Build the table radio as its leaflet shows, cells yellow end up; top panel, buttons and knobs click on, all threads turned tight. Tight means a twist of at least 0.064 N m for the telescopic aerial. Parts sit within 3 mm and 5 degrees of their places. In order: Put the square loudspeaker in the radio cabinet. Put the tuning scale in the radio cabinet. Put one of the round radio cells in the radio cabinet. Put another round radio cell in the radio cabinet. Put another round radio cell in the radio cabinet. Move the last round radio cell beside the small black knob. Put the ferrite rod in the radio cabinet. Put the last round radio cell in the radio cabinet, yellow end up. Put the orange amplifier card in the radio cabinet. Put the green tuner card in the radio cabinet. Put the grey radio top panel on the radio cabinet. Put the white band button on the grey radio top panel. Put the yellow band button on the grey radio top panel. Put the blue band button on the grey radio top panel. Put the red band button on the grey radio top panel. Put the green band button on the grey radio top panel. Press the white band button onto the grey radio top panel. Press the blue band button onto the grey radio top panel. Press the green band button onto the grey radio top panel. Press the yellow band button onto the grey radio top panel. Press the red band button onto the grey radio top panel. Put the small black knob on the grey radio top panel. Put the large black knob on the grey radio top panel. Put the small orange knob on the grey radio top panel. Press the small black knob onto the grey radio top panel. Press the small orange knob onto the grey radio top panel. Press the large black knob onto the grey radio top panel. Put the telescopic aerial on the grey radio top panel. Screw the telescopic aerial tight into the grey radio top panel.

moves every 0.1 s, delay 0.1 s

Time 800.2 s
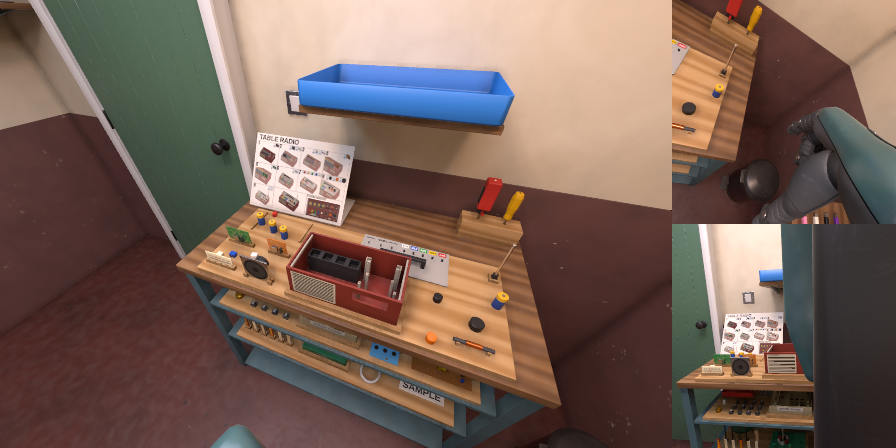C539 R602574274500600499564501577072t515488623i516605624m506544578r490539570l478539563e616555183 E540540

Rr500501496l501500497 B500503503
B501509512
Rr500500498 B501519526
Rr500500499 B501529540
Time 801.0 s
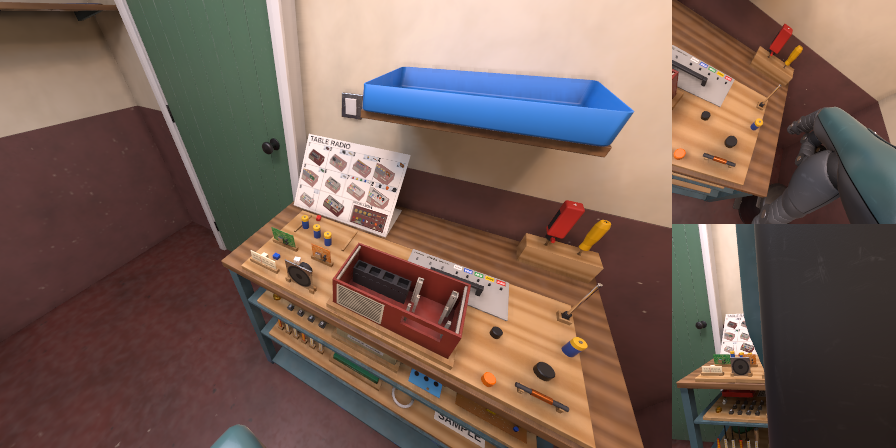C539 R601574274500600499564501577072t515488623i516605624m506544574r490540566l479539560e616555179 E540540

B500558578
B500559580
B500559580
B500557578
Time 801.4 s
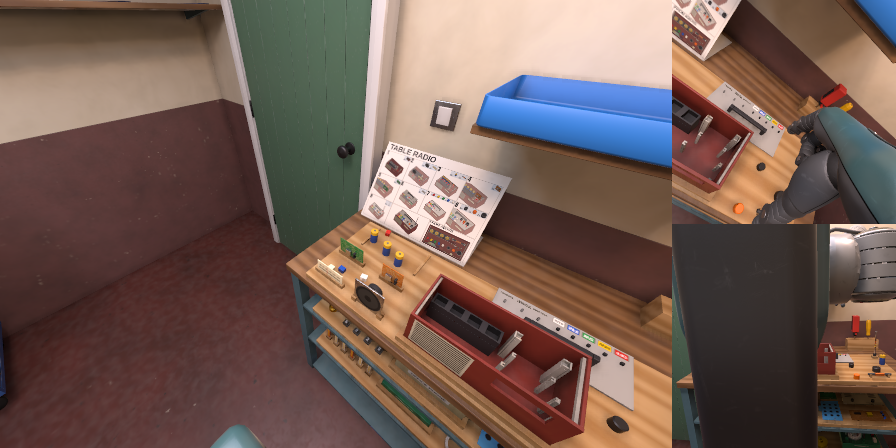C539 R601574274500600499564501577072t515488623i516605624m506544574r490540566l479539560e615555183 E540540

B500553573
B501548566
B501542556
B501534546
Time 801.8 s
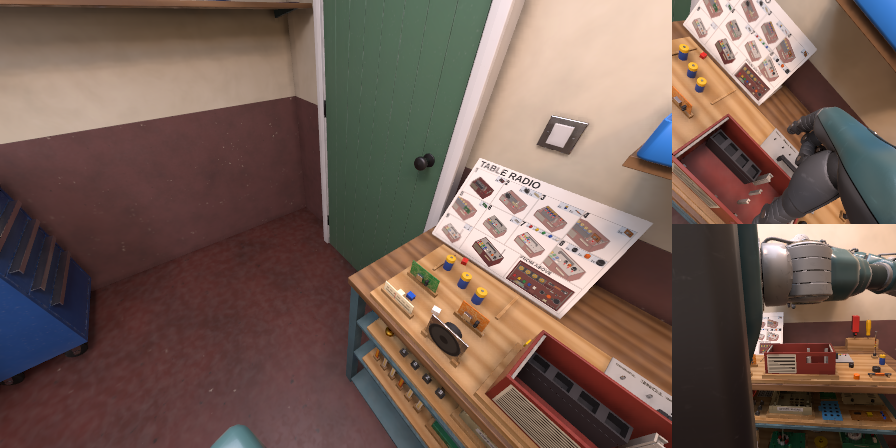C539 R602574273500600499564501577072t515488623i516605624m506544574r490540566l479539560e616555182 E540540

B501525534
B501516522
B501507509
hold
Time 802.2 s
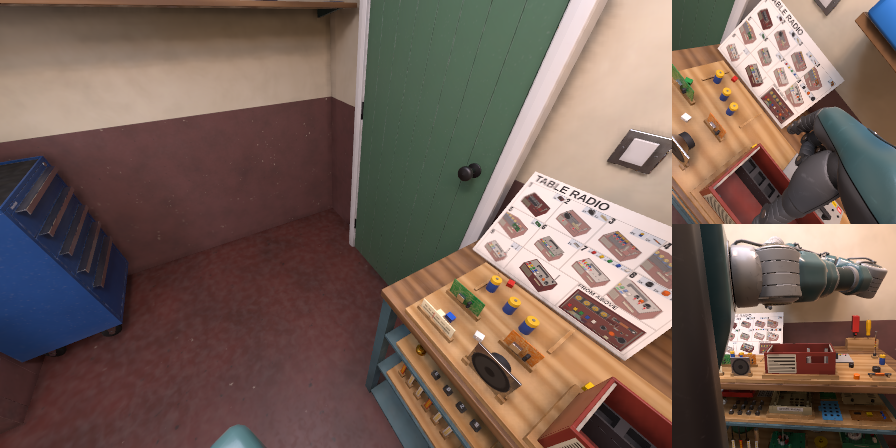C539 R602574273500600499564501577072t515488623i516605624m506544574r490540566l479539560e616555181 E540540

hold
hold
hold
hold
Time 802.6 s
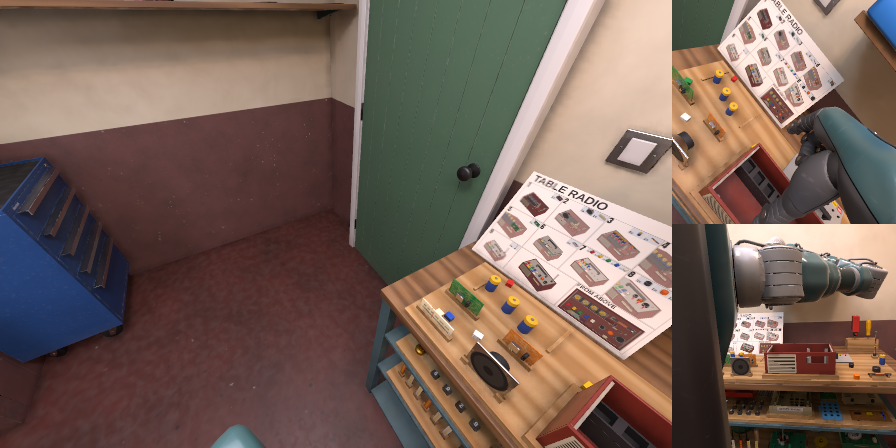C539 R602574274500600499564501577072t515488623i516605624m506544574r490540566l479539560e615555184 E540540

hold
hold
R499500499
hold
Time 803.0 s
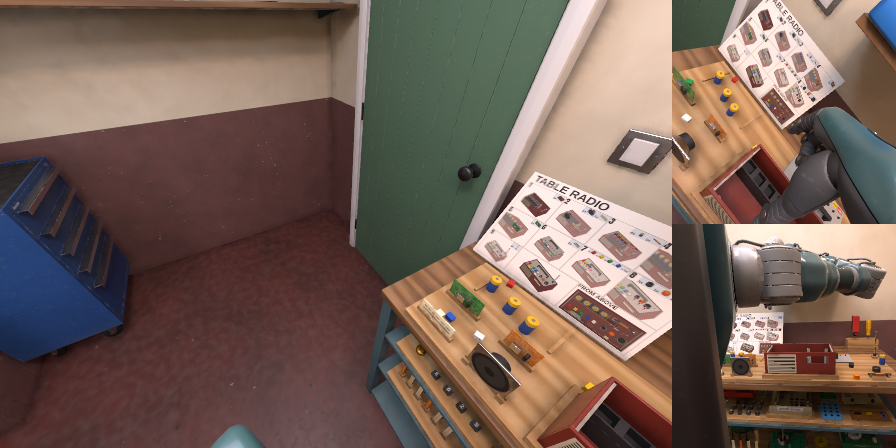C539 R602574274500600499564501577072t515488623i516605624m506544574r490540566l479539560e616555183 E540540

hold
E493500
E473500
R498499500 E442500
E408500
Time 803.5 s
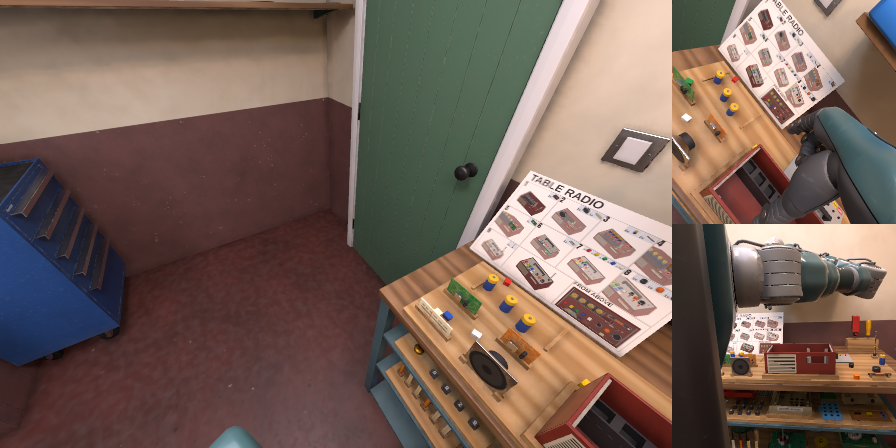C539 R599575279500600499560501580072t515488623i516605624m506544574r490540566l479539560e618555189 E537540

E378500
E356500
E346500
E347500
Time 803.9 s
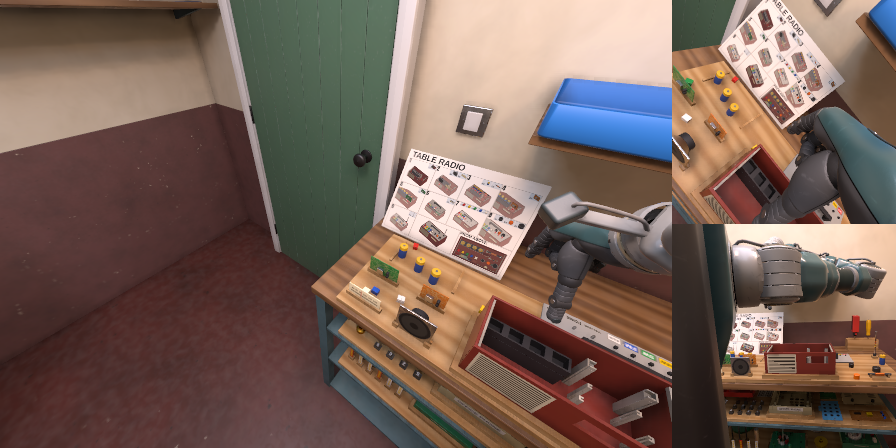C539 R563574320500600499514501599072t515488623i516605624m506544574r490540566l479539560e622555250 E509540

E361500
E385500
E418500
hold
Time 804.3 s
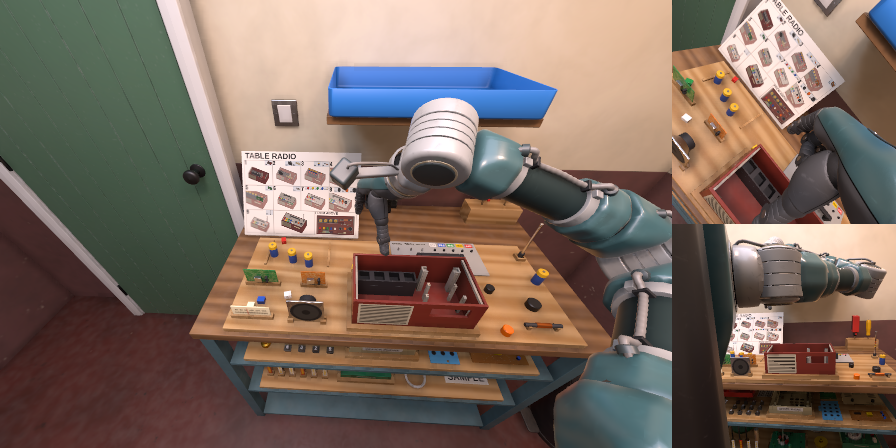C539 R504574339500600500459501591072t515488623i516605624m506544574r490540566l479539560e592555312 E476540

hold
hold
hold
hold
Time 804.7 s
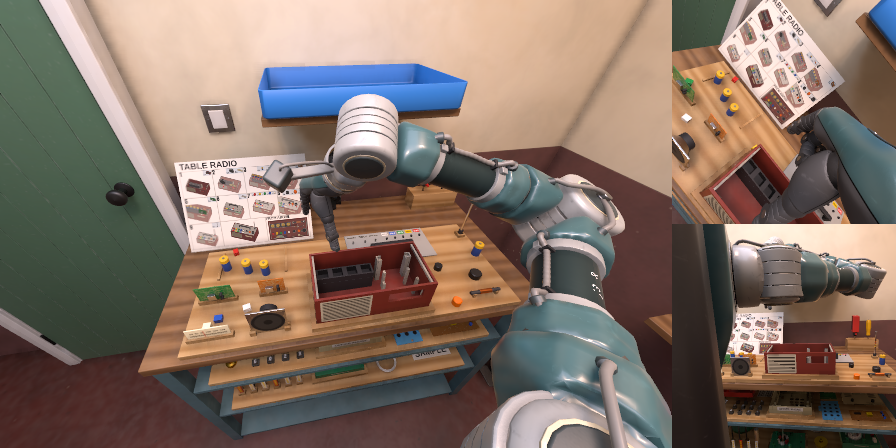C539 R492574339500600500449501586072t515488623i516605624m506544574r490540566l479539560e582555322 E469540

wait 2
R492508497500496500500t500504501i500496501
R483518496500490500500t500510501i500491501
R473529495500482500500t500511501i500489501
R467536494500476500500t500513500i500487500
